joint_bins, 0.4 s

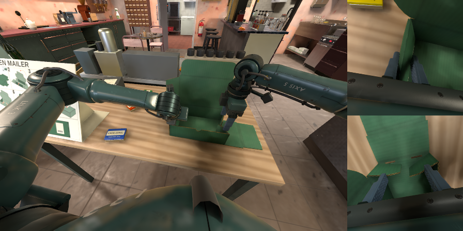R joints 90 33 -85 96 -89 95 -27, 475 -122 78, 1 1 -100, -100 0 -1, 78. L joints 91 32 -99 118 -131 82 -88, 486 84 43, 61 0 -80, 0 -100 0, 25. Torso joints 255. Base. Head 11 43. Camera 108 17 409, 72 14 -68, 20 -98 0

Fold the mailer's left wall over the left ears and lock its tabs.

128 128 128 128 128 128 128 182 128 130 128 129 128 129 129 35 128 128 128 128 128 128
